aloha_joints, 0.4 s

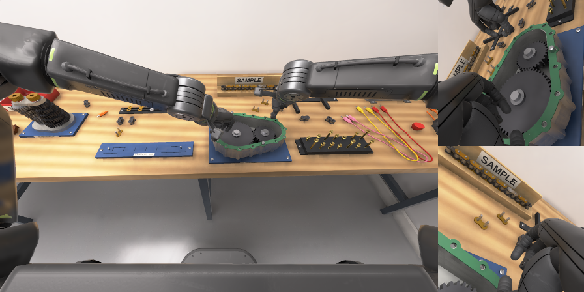R joints 114 43 -120 110 63 -67 90, 558 -184 972, 0 0 -100, 97 -26 0, 13, tips 14 21 90, 14 57 91, 5 37 62, -8 34 56, -18 32 50. L joints 117 27 -118 120 69 -42 62, 455 -9 973, 0 1 -100, -73 68 0, 13, tips 14 -21 90, 14 -58 92, 5 -36 62, -8 -34 55, -17 -33 50. Torso joints 688. Base. Head 0 53. Camera 127 2 1350, 60 0 -80, 0 -100 0
[2.037, 0.474, -2.067, 2.086, 1.197, -0.733, 1.082, 0.17, 0.014, -0.021, 0.090, 0.014, -0.058, 0.092, 0.005, -0.036, 0.062, -0.008, -0.034, 0.055, -0.017, -0.033, 0.050, 1.994, 0.750, -2.102, 1.920, 1.105, -1.166, 1.566, 0.16, 0.014, 0.021, 0.090, 0.014, 0.057, 0.091, 0.005, 0.037, 0.062, -0.008, 0.034, 0.056, -0.018, 0.032, 0.050, 0.688, 0.000, 0.000, 0.000, 0.002, 0.921]

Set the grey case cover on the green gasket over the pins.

[2.036, 0.468, -2.067, 2.080, 1.201, -0.733, 1.080, 0.17, 0.014, -0.021, 0.090, 0.014, -0.058, 0.092, 0.005, -0.037, 0.062, -0.008, -0.034, 0.055, -0.017, -0.033, 0.050, 1.993, 0.752, -2.103, 1.917, 1.106, -1.162, 1.561, 0.16, 0.014, 0.022, 0.091, 0.014, 0.057, 0.091, 0.005, 0.037, 0.062, -0.008, 0.034, 0.056, -0.018, 0.032, 0.050, 0.688, 0.026, -0.039, -0.063, 0.001, 0.921]
